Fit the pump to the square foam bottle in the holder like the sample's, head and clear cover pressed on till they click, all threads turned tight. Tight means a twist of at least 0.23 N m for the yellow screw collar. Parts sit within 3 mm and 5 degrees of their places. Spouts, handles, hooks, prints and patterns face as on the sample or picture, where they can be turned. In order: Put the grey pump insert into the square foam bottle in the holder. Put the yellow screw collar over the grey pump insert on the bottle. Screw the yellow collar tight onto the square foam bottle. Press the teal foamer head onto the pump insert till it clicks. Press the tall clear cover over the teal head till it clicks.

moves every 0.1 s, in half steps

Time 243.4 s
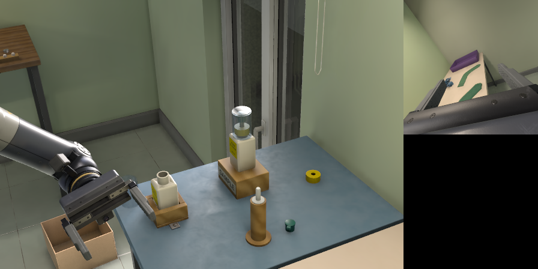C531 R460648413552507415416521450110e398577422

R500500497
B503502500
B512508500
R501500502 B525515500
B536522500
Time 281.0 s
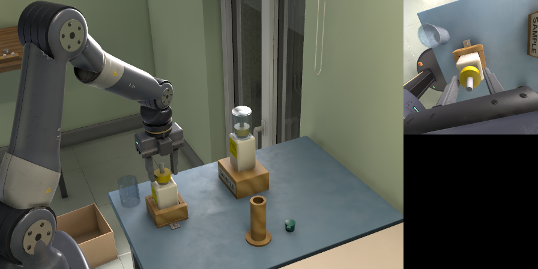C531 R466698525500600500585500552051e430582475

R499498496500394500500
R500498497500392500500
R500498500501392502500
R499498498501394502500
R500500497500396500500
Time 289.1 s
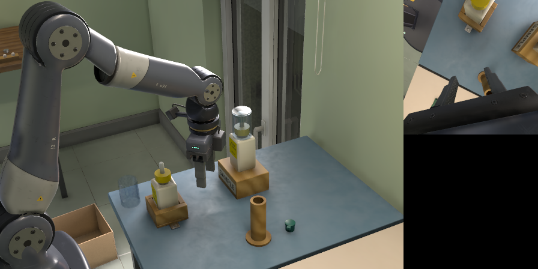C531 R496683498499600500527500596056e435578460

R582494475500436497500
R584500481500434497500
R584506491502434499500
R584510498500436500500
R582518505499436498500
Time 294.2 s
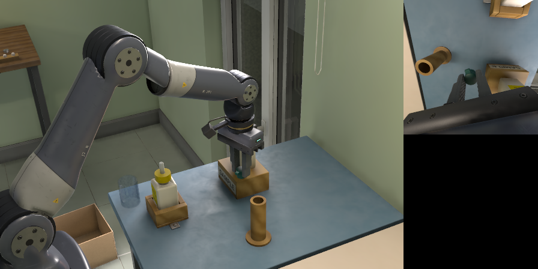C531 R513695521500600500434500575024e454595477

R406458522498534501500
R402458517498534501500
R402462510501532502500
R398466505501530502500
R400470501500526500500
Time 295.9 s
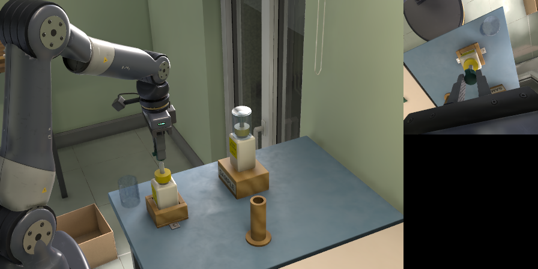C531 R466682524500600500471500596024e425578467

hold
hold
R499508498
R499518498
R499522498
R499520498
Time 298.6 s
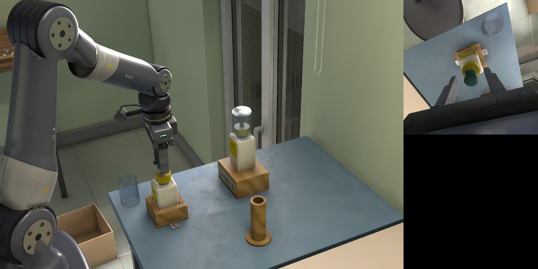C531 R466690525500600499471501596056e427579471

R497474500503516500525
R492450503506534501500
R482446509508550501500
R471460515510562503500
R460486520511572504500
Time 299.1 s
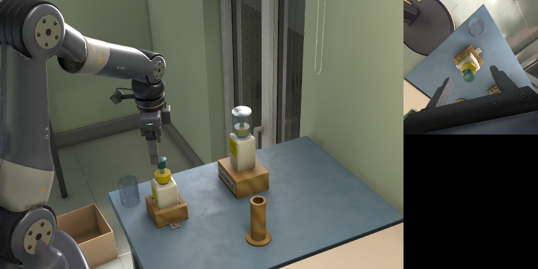C531 R462680527500600505506495600081e422576465

R454510522512578506500
R456524521513580507500
R460530520513582510500
R462536519513582513500
R465540520513582513500
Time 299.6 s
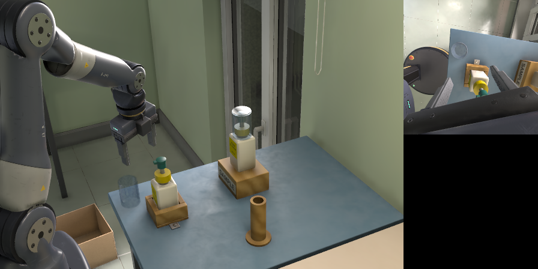C531 R451687533500599517573488568081e419576465

R465542520512580516500
R465544517513580517500
R467548516513574517500
R469550516512566519500
R480546510507542512500
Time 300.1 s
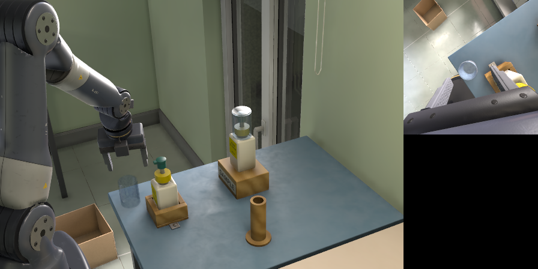C531 R442700539501596528600498503081e419578473

R488538504504518505500
R494522502
hold
R500498497
hold
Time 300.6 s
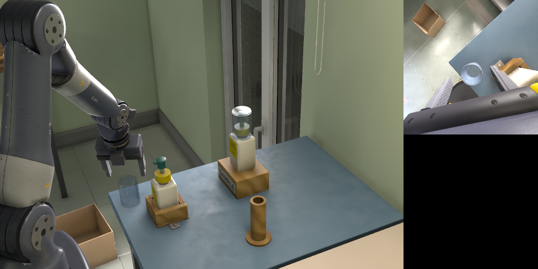C531 R440705540501596529600500495081e420580477

R500502497500500500486
R501522502
R501544504500498500500
R501558504
R500558503
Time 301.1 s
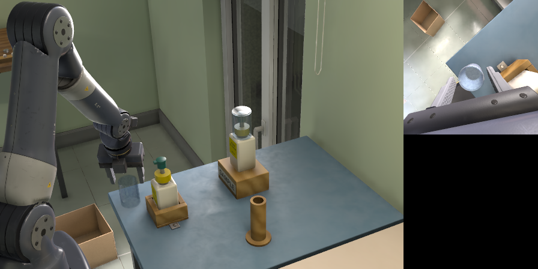C531 R440713541501596529600500496067e423584484

R500552500
R500540497
R500520497
hold
hold
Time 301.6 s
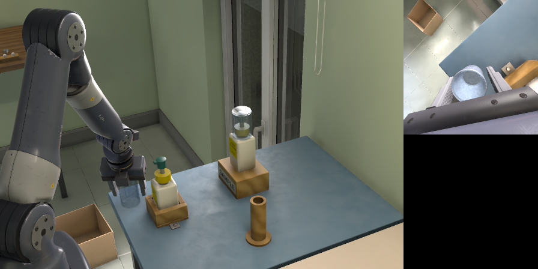C531 R440722541501596529600500496067e425589491

R500498497500500500478
hold
hold
hold
hold
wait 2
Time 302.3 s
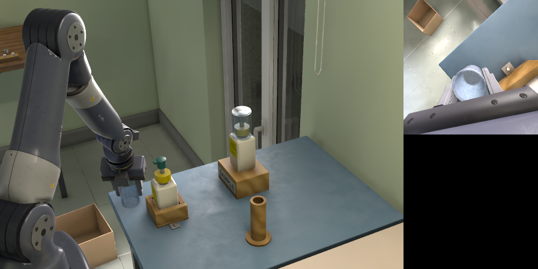C531 R440722541501596529600500496048e425589490

hold
R499472498
R500442497
R501418492500506500500
R502406486500510500500
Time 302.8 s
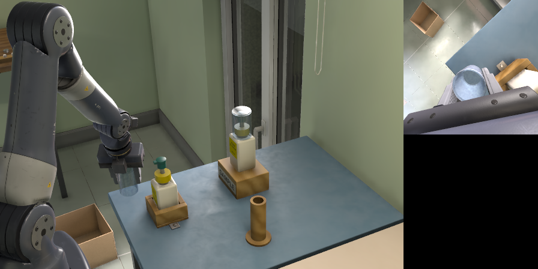C531 R440709540502596529600500493048e422583482

R503398480500512500500
R505400474500514500500
R510404464498516501500
R517408457498516501500
R531416451500516500500
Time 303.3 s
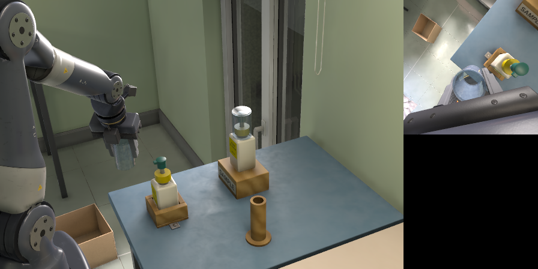C531 R443683531506596529598500480048e413573458

R542426450500514500500
R557444459500512500500
R568462473500512500500
R575484493500510500500
R573500507499508498500
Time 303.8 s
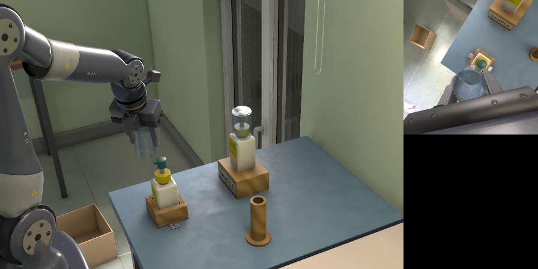C531 R460672524508596528595501469048e412572449

R554514511
R533518510
R514512505
hold
hold
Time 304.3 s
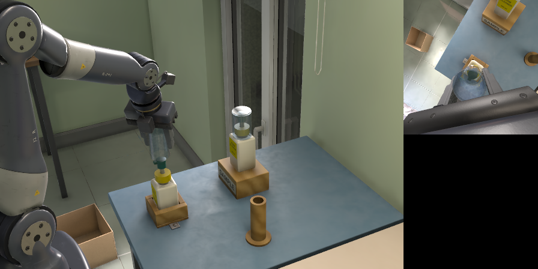C531 R466675526509596528595500468048e417573454

hold
R500518500
R500540500
R502550499
R500548497
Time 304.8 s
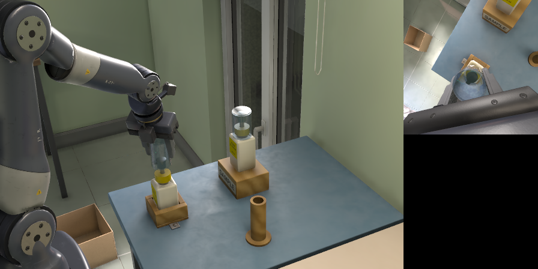C531 R466684526509596527595500468049e419574458

R500544497
R499536498
R499520498
hold
R500500497
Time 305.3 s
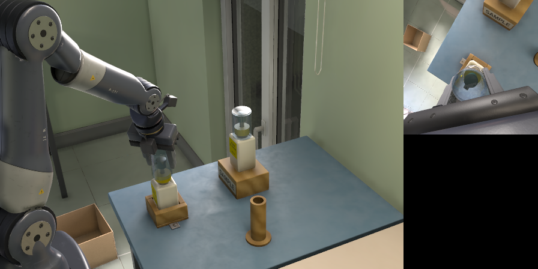C531 R466690526509596528595500468050e423576462

hold
hold
R500508497
R500518497
R500522497
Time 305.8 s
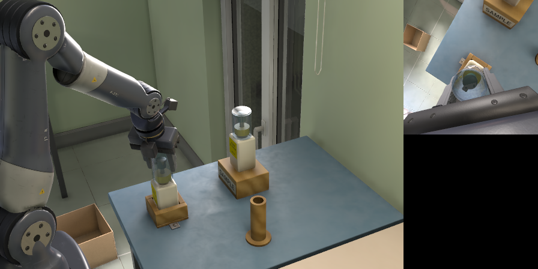C531 R466693526509596528595500468051e424576463

R500522500
R499520498
R499516498
R500520497
R500524497
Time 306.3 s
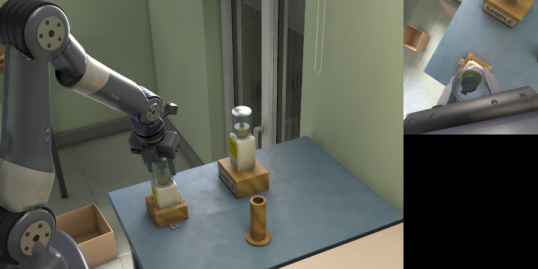C531 R466695526510595528595500468051e425577465

hold
hold
R499524498498500501500
hold
R499524498
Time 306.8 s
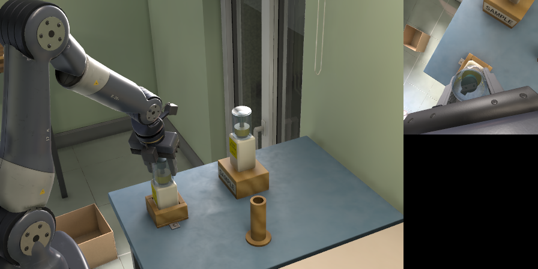C531 R466695526510595528595500468051e425577465

R499526498
R499530498
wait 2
R499516498
R499502498501500502525
R499500498
R500498500500500500500
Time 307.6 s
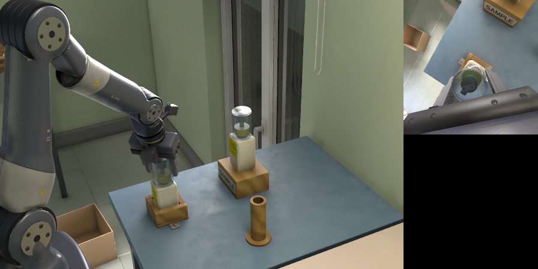C531 R466696526509596528595500468064e425577465

hold
hold
hold
R500494497
R500470497
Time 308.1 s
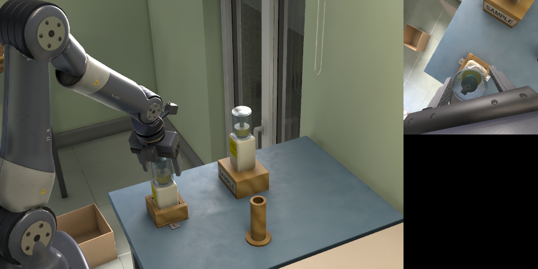C531 R466694526509596528595500468076e425577465

R500440497
R499414496
R498400491
R496400485
R495412484
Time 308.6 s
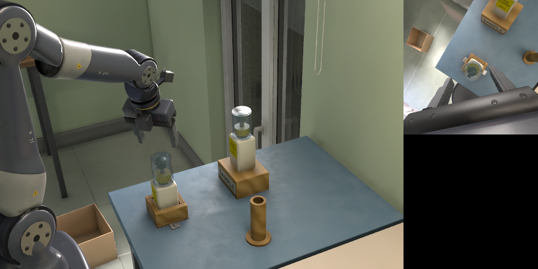C531 R466671524510596528595500468076e415572452

R497432487
R497454490
R499476496
hold
hold
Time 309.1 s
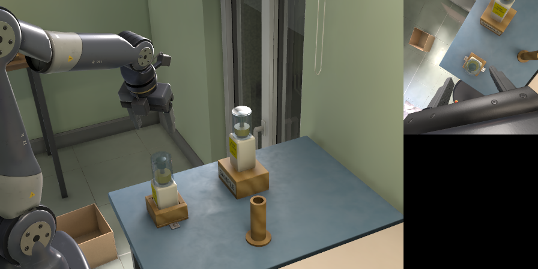C531 R465662522510596528595500468076e411572446

hold
hold
hold
hold
hold
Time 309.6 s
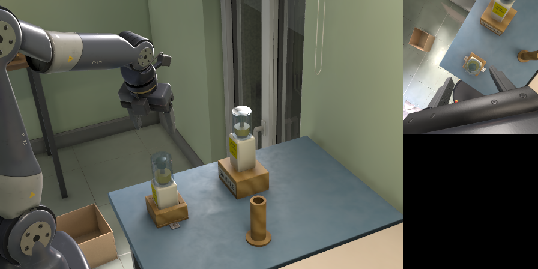C531 R465662522510596528595500468076e411572446

hold
hold
hold
hold
hold
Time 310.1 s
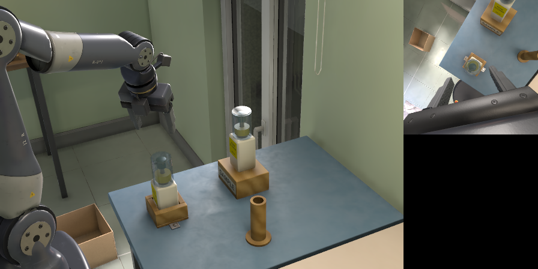C531 R465662522509596528595500468076e411572446

done
